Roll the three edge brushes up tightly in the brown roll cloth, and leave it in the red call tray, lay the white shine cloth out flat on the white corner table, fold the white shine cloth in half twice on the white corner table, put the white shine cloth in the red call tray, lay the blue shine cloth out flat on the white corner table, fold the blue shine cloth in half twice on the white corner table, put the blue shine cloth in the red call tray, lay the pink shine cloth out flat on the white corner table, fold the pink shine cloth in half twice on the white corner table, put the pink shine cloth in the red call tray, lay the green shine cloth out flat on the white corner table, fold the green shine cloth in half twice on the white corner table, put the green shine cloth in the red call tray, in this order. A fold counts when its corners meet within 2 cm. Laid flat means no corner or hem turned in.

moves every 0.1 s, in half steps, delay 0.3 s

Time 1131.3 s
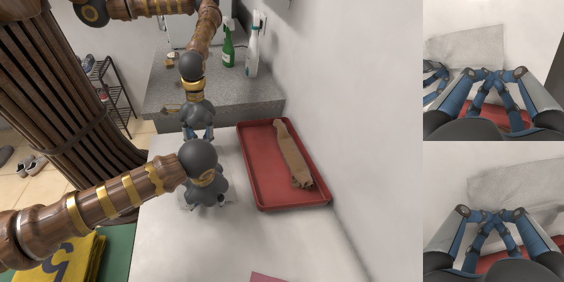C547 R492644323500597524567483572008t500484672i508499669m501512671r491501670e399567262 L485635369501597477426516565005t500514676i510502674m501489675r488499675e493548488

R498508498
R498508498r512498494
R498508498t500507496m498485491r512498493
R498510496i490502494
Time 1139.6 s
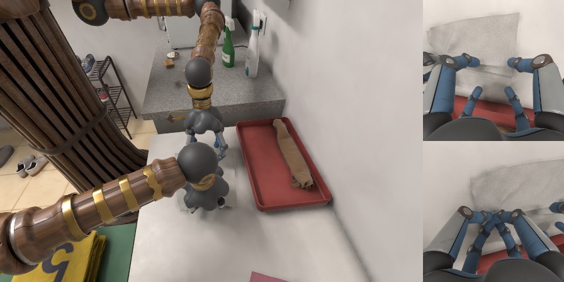C547 R493643320500597524567482572006t500486674i506498671m503512674r492502672e398566261 L490636361502597478423516562090t500555679i555500679m500445679r445500679e494549479

L496510502
L498512502
L498510502
L500508502
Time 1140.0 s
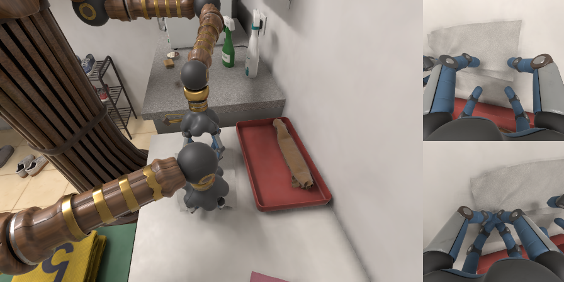C547 R493643320500597524567482572006t500486674i506498671m503512674r492502672e398566261 L488638360502597478423516561090t500555679i555500679m500445679r445500679e494550478

L500508502
L498506500
L498504500
L498504502
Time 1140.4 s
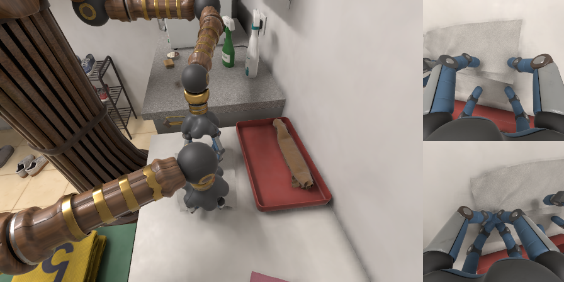C547 R493643320500597524567482572006t500486674i506498671m503512674r492502672e398566261 L489640360502597478423516561090t500555679i555500679m500445679r445500679e493552478

L498504502
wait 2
L498504502t500499500i497500500m500503500r503501500
L498506504t500493499i489500498m500511498r511501498
L498508504t500486496i479500494m500521494r521501494
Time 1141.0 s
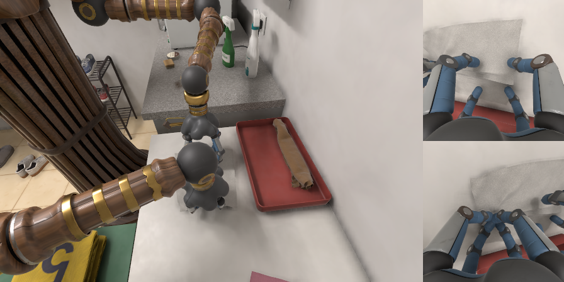C547 R493643320500597524567482572006t500486674i506498671m503512674r492502672e398566261 L489641360502598478423516561090t500554678i555500679m500445679r446499679e493552478

L500508504t500479494i471500490m500529490r529500490
L500506504498500498500i479500492m500522492r522500492
L498502504t500493500i492500499m500508499r508500499
L496500504t500513506i520500509m500480509r480500509
L498500504t500513506i521500509m500479509r479500509
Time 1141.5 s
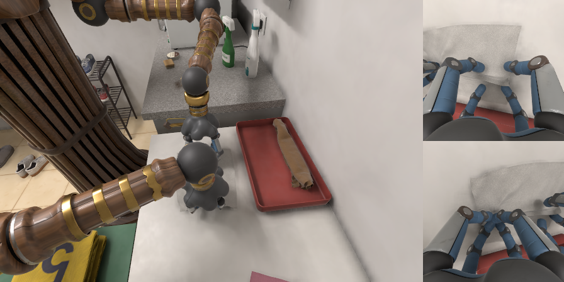C547 R493643320500597524567482572007t500486674i506498671m503512674r492502672e398566261 L489642361502598478423515561048t500537674i531500672m500469672r470500672e493553479

L498502504t500514505
L498506506i504500501m500496501
L498508506t500509504
L498510506t500505503i498500500m500502500r497501502
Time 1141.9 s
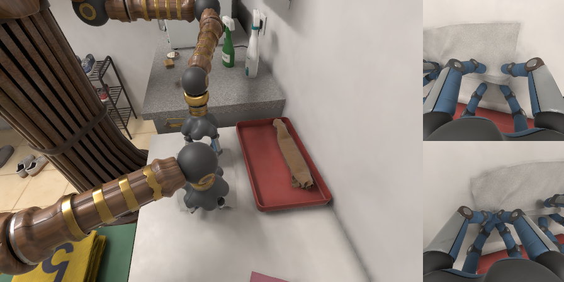C547 R493643320500597524567482572006t500486674i506498671m503512674r492502672e398566261 L488642361503597477423516561063t500539676i543500678m500457678r460500677e493553479

L498510506t500502501i496500499m500505499r501501500
L498510506t500496499i488500496m500513496r510501497
L498510506t500490496i479500492m500521492r519501493
L500508506t500487495i476500490m500524490r523501491
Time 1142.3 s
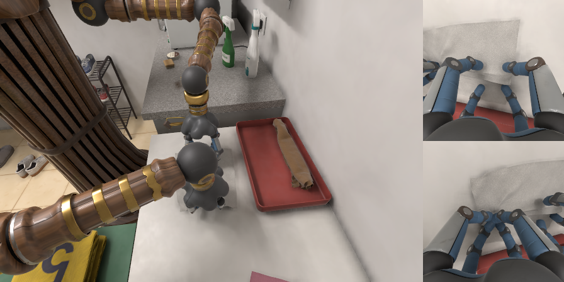C547 R493643320500597524567482572006t500486674i506498671m503512674r492502672e398566261 L488642362502597478423516561064t500540677i544500679m500456679r459499678e493553480

Lt500488496i481500492m500519492r519500492
L498502504t500493499i490500497m500510497r510500497
Lt500497501i499500502m500501501r502500501
L498498504t500501503i504500505m500495505r496500505
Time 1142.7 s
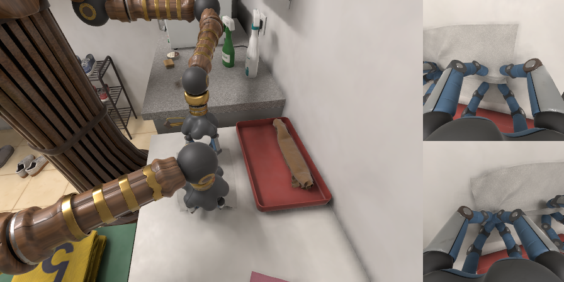C547 R493643320500597524567483572007t500486674i506498671m503512674r492502672e398566261 L488643363502597478423516561030t500528672i522500670m500479670r479500670e493553480

L498498504t500503503i507500505m500493505r493500505
L498500504t500504503i507500504m500493504r493500504
L498500504t500505503i507500504m500493504r493500504
L498502506t500507504i507500504m500492504r491500504
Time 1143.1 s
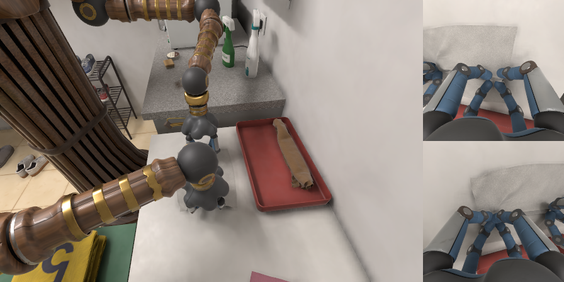C547 R493643320500597524567482572007t500486674i506498671m503512674r492502672e398566261 L488643363503597477423516561023t500524673i519500672m500481672r482500671e493553481

Lt500508504i508500504m500491504r491500504
L498504506t500506505i504500503m500495503r494500504
Lt500504502i498500499m500502499r500500501
L498506506t500499500i489500496m500511496r507501498
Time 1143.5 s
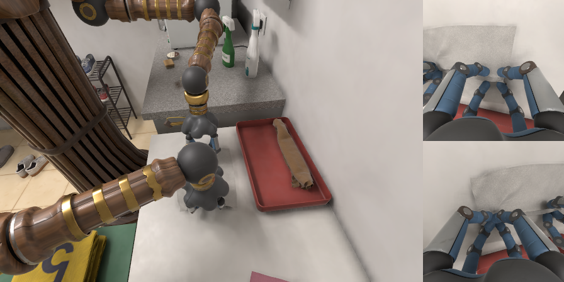C547 R493643320500597524567482572007t500486674i506498671m503512674r492502672e398566261 L488643364503597477423516561033t500525675i528500677m500473677r475500676e493553482

L498508506t500493497i480500491m500520491r516501493
L498506506t500490495i479500489m500521489r519501490
Lt500490495i482500490m500518490r518500490
L498502504t500492496m500511494r511500494
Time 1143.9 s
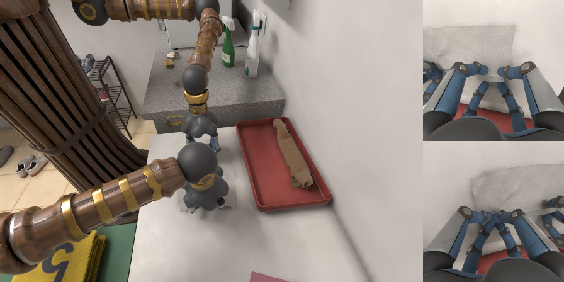C547 R493643320500597524567482572006t500486674i506498671m503512674r492502672e398566261 L488643364503597478423516561029t500524675i525500676m500476676r477499675e493553482

Lt500494498i493499497m500508497
L498500504t500494498m500508496
L498500506t500493497i491499496m500510495r511501495
Lt500492497i490499495r512501494
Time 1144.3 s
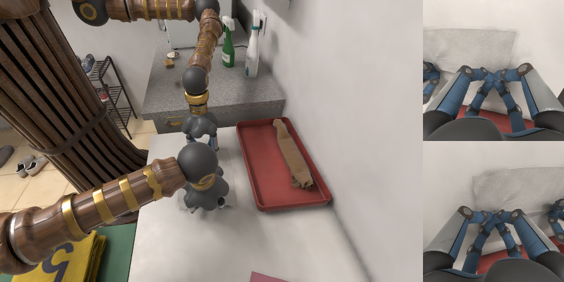C547 R493643320500597524567482572006t500486674i506498671m503512674r492502672e398566261 L488644365503597477423516561008t500517672i510501669m500489669r489500670e493554483

L498500504t500492496m500511494
L498502504t500491496i489499494m500512493r513501493
L498502504t500491495r514501492
L498502506i488499493m500513492
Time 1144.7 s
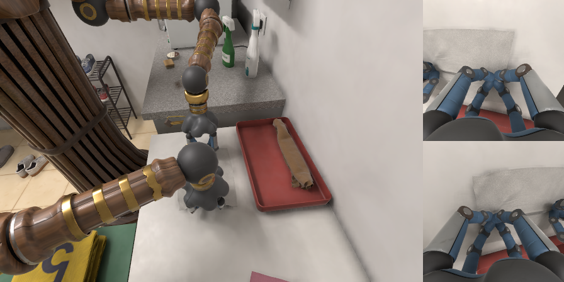C547 R493643320500597524567482572006t500486674i506498671m503512674r492502672e398566261 L488643365503597477423516561007t500516673i510501670m500489671r489499671e493554483

L498504506t500491495r515501492
Lm499514492
L498504506i488499492
Lt500490494i487499492m499515491r515502491
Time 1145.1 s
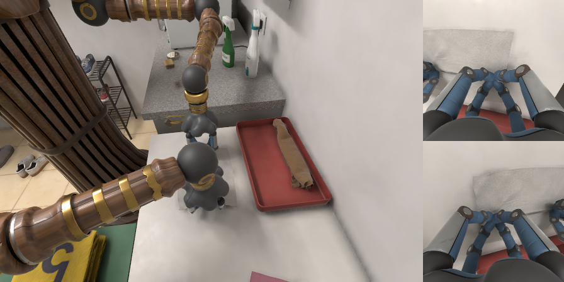C547 R493643320500597524567482572006t500486674i506498671m503512674r492502672e398566261 L488643366503597477423516561006t500515674i509501671m501489671r489499672e493554484

L498504506
L498504506
L499504508r516502490
L499504508
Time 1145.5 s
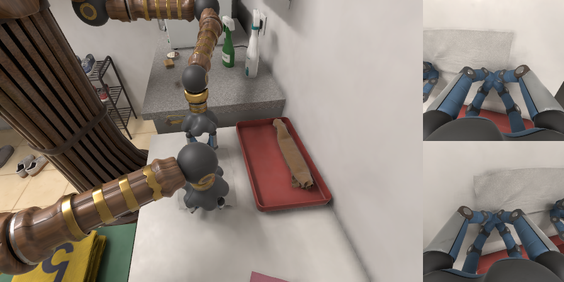C547 R493643321500597524567482572006t500486674i506498671m503512674r492502672e398566261 L488643366503597477423517561005t500514674i509502671m501490672r489498672e493554485

hold
L498502506
hold
L498500504
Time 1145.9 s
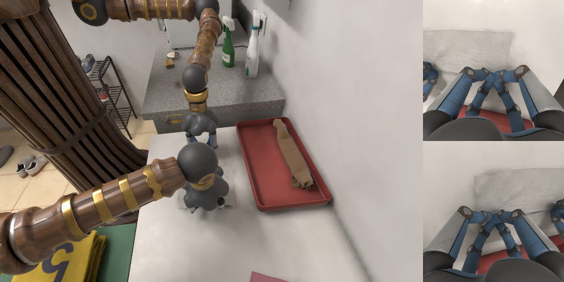C547 R493643321500597524567482572006t500486674i506498671m503512674r492502672e398566261 L488643367503597477423517561005t500514674i508502671m501490672r489498672e493554485

L500498504
L500498504t500490494
L498498504
L498496504
hold
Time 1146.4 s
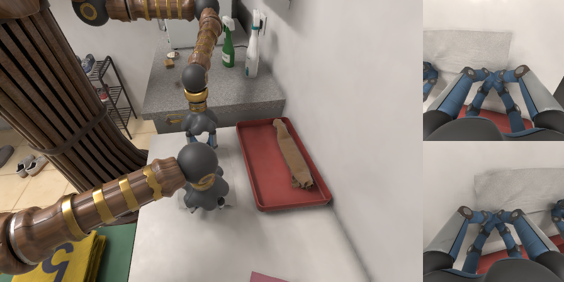C547 R493643321500597524567482572006t500486674i506498671m503512674r492502672e398566261 L488643367503597477423516561005t500514674i508502671m501490672r490498672e492554485

Lm499515490
hold
hold
hold
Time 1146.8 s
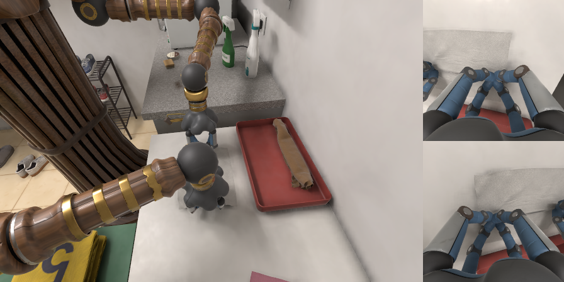C547 R493643321500597524567482572006t500486674i506498671m503512674r492502672e398566261 L488643367503597477423516561005t500514674i508502671m501490672r490498672e493553486

R498498502 L500498502e502492494
R498494502 L500494502e502492494
R498490500 L498492502
R498486500t500509495i490502494m497484490r512498492 L498490502
R498482502t500503499i497502499m497492496r505498498 L498488502
R498482504t500501500i501502501m497495498r501498500 L498484502
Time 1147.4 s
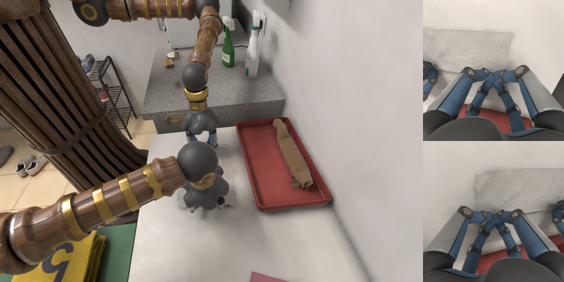C547 R493642321500597524567483572007t500485674i506498671m503512674r492502672e398566261 L488642367503597477423516561005t500515674i508502671m501490672r490498672e493552485

R498480502r502499499 L498482500
R498478502t500504498i497502499m498492496r505499498 L498480500
R496476502t500506497i494502497m498489494r508500496 L496478500
R496480502t500499503i506502506m499501503r496500505 L496482502
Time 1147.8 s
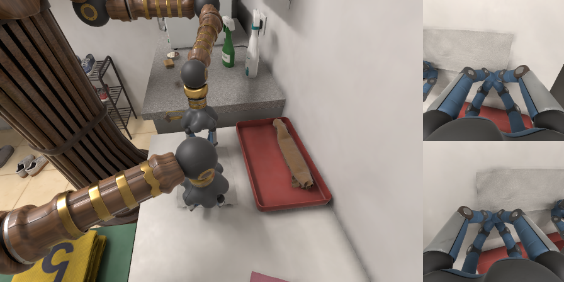C547 R492639321500597524567483572009t500484676i508498673m502513676r491500674e397565261 L488639367503597477423516561005t500515674i508502671m501490672r490498672e493550486

Ri506502506r496500505 L498490502
Rt500501502i504502505m499499502r498500504
Rt500504501i499501502m499496501r503500502
R498498502t500505500i496500500m500495500r505500500
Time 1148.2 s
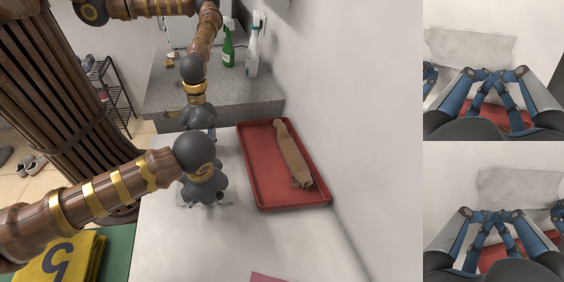C547 R492635321500597524567483572012t500483678i511499677m501514678r488500678e397563260 L487635367503597477423516561005t500515674i508502671m501490672r490498672e493549486

Rt500505500i495500500m500494500r506500500 L498498502
Rt500506500i494500500m500493499r506500499
Rt500506499i494500499
Rt500502499i499500498m500498498r500500498
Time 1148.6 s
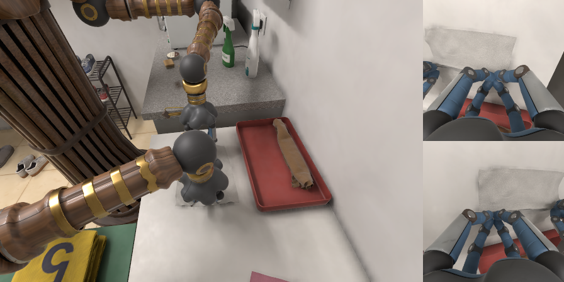C547 R492635321500597524567483572006t500486680i512500680m500512681r489500681e397563260 L487635367503597478423516561005t500515674i508502671m501490672r490498672e493549486

Rt500496498i505500497m500504497r495500497
R498498502t500490498i511500497m500510497r489500497
R498496504t500489498i516500499m500515498r485500498
R498494506500498500500t500483500i519500501m500518500r481500500
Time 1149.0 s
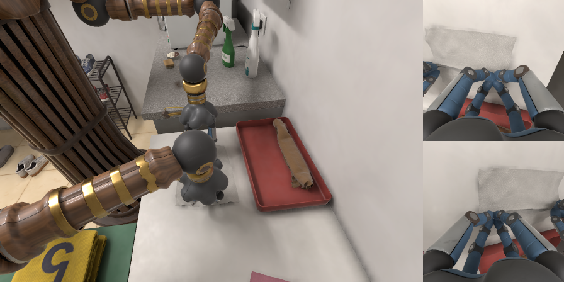C547 R492635321500597524567483572006t500487680i512500680m500513680r488500680e397563260 L487635367503597477423516561005t500515674i508502671m501490672r490498672e493549486

R498494506t500482500i519500501m500519501r481500501
R498496506498498500500t500481501i519500501m500519501r480500501
R496496506t500482500i519500500m500519500r481500500
R496494506t500483500i518500500m500519500r482500500
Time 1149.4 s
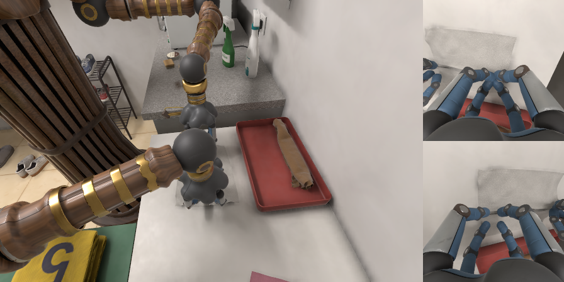C547 R492635321499597524566483573043t500468679i531500679m500531679r469500678e398563260 L487635367503597477423516561005t500515674i508502671m501490672r490498672e493549486

R496494506500498500500m500513500
R498494506
R498494506500498500500r497500500
R496494506
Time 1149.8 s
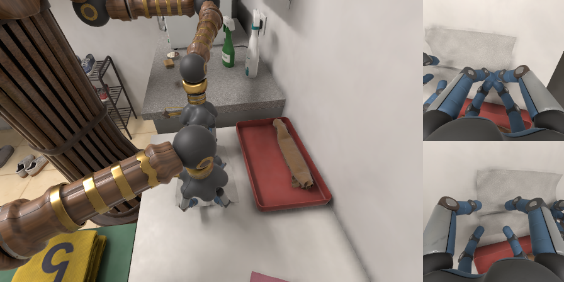C547 R492634322499597523566483574086t500447679i552500679m500552679r448500679e398562261 L487635367503597477423516561005t500515674i508502671m501490672r490498672e493549486

R497494508498498500500
R499494508
R499496508500498500500
R496496506
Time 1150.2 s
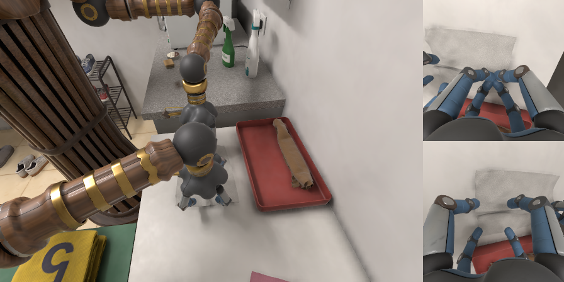C547 R491633323498597523565484575090t500445679i554500679m500555679r445500679e399562261 L487635367503597477423516561005t500515674i508502671m501490672r490498672e493549486

R496496506500498500500
R497496508
hold
R498498506
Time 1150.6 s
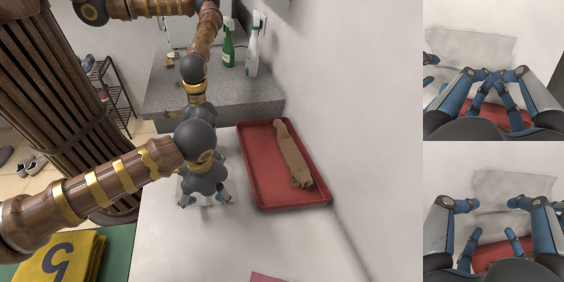C547 R491632324498597523564484575090t500445679i554500679m500555679r445500679e399561261 L487635367503597477423516561005t500515674i508502671m501490672r490498672e493549486

R498498506
R499500508
R499502508
R497504508
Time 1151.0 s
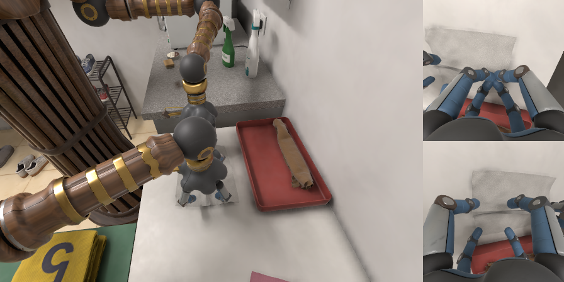C547 R491632326498597523563484576090t500445679i554500679m500555679r445500679e400561261 L487635367503597477423516561005t500515674i508502671m501490672r490498672e493549486

R497506508
R499506508
R498506506
R498508504
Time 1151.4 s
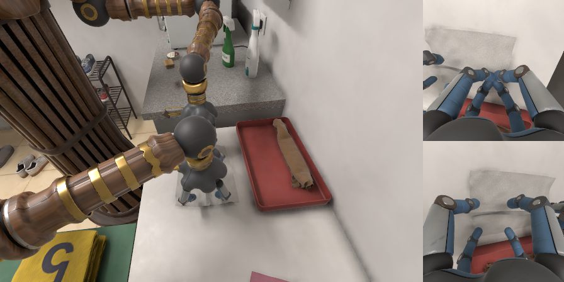C547 R491633327498597523563484576090t500445679i554500679m500555679r445500679e400562262 L487635367503597477423516561005t500515674i508502671m501490672r490498672e493549486

R498508502
R498510502
R498512502
R498512500e508502505
